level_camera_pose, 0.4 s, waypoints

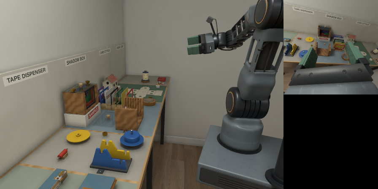R 230 79 932, -95 17 27, 19 -37 91, 87. Base. Camera 1361, 0 33 94, 100 0 0
R557520483405517527519463591087 B500500500

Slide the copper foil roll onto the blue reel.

R547538499412536531522472594029
